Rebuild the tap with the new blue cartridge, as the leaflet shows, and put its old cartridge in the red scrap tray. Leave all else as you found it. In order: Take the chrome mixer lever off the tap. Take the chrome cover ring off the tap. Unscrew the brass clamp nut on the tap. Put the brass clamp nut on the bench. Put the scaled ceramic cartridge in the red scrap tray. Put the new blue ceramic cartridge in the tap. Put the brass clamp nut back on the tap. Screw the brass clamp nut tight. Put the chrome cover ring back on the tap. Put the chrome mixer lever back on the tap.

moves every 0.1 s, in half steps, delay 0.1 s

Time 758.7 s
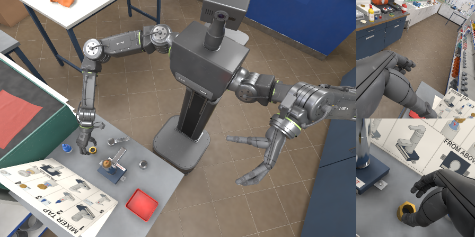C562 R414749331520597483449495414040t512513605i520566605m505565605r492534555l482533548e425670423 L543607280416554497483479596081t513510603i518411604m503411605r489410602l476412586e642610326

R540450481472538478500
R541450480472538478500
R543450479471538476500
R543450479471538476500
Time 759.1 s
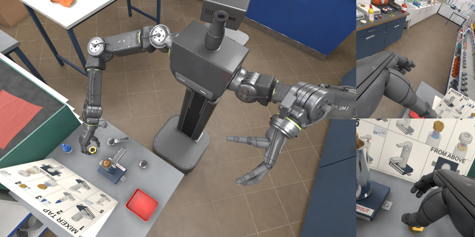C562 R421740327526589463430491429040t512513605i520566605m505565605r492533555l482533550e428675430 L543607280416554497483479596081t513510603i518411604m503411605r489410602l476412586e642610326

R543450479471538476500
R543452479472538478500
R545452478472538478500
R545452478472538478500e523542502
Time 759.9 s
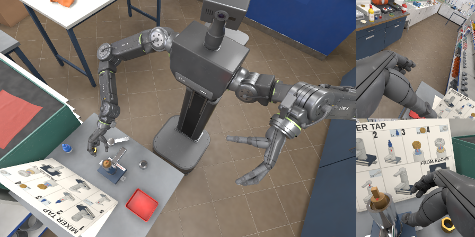C562 R434726319523568431407495464040t512513605i520566605m505565605r492533555l482533550e435689432 L543607280416554497483479596081t513510603i518411604m503411605r489410602l476412586e642610326

R535462485478530482500
R524476490
hold
hold
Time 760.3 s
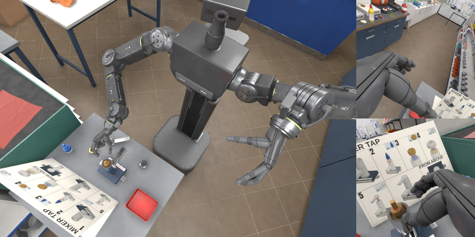C562 R438720316518558421402500478040t512513605i520566605m505565605r492533555l482533550e439694430 L543607279416554497483479596081t513510603i518411604m503411605r489410602l476412586e642610326

hold
R501498502
hold
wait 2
Rt500499500i499502500m500499499
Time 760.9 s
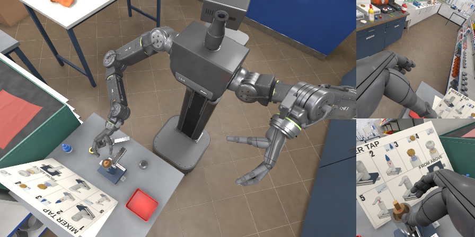C562 R439720316518558420402500479040t512513605i520566605m505565605r492533555l482533550e439694430 L543607279416554497483479596081t513510603i518411604m503411605r489410602l476412586e642610326

Rt500493501i498509501m499488493
Rt500485500i495517500m499478481
Rt500480498i494519498m500475467
Rt501484498i495514498m501484466
Rm501494481
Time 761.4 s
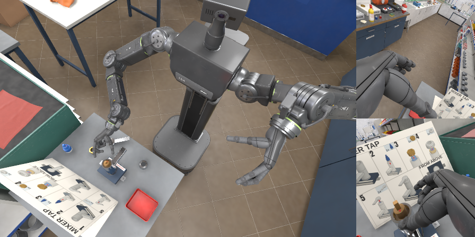C562 R439720316518558420402500479053t512496604i515585605m504539578r492533555l482533550e439694430 L543607279416554497483479596081t513510603i518411604m503411605r489410602l476412586e642610326

Rt500496499m500498493
Rm500500497
hold
hold
Rm500500499
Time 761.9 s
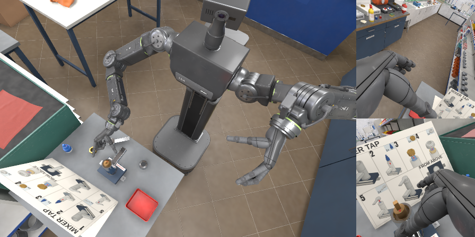C562 R439720316518558420402500479060t513489603i513588604m505536563r492534555l482533550e439694430 L543607279416554497483479596081t513510603i518411604m503411605r489410602l476412586e642610326

hold
Rt500506501i500498500
R503506492t500512501i499493501
R506514480t500516501i500488501
R509522469498500501500t500513500i500491499
R510526462t500512500
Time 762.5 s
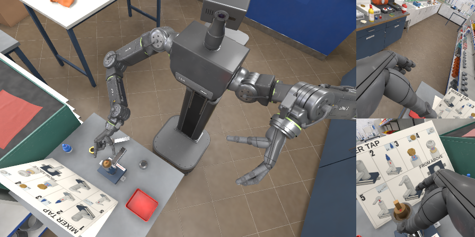C562 R439721314518558420402501479040t513503604i513576607m505536562r492533555l482533550e440696427 L543607280416554497483479596081t513510603i518411604m503411605r489410602l476412586e642610326

R511526463t500506500i500494499
R509522469t500505500
R507514481i500494500
R505508491i500497500
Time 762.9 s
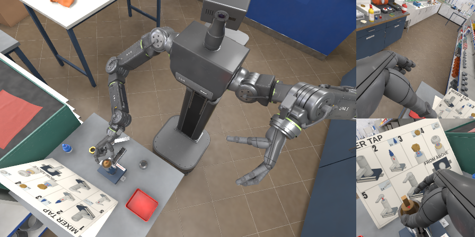C562 R440725309517557420402500479028t513512604i513569605m505536562r492534555l482533550e443699423 L543607279416554497483479596081t513510603i518411604m503411605r489410602l476412586e642610326

Rt500508499i500491499m500500499r500500499l500500499
Rt500501500i500499500m500501500r500500501l501500500
Rt500499500m500500501
Rm500500501r500500501l500500501
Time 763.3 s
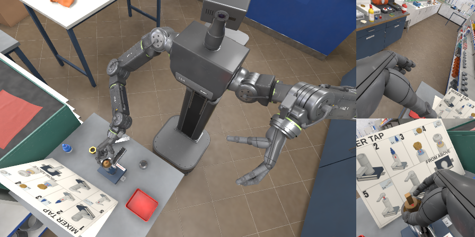C562 R441726308517557420402500479025t513514604i513566605m505537563r492533556l482533550e443700422 L543607279416554497483479596081t513510603i518411604m503411605r489410602l476412586e642610326

Rt500501500i500499500
Rt500505500i500495500
hold
Rt500504500i500496500
Rt500504500i500496500
Ri500496500
